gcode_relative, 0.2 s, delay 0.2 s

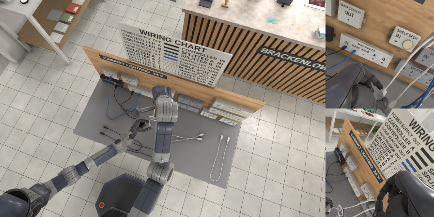R 647 -128 585, 0 0 -100, 87 49 0, 0, tips 17 38 107, 19 52 109, 7 45 63, -10 43 56, -22 42 51. L 625 -66 145, 43 -73 -53, -86 -50 0, 9, tips 15 -30 125, 15 -65 126, 6 -43 74, -10 -40 66, -21 -39 60. Base. Camera 372 -248 1402, 29 10 -95, 34 -94 0

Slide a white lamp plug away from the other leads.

T2 G91 G1 X0.0 Y0.0 Z0.0 A0.0 B0.0 C0.0 S0.0
T2 M100 (thumb) 0.1 -2.4 0.0
T2 M100 (index) 0.2 3.0 0.1
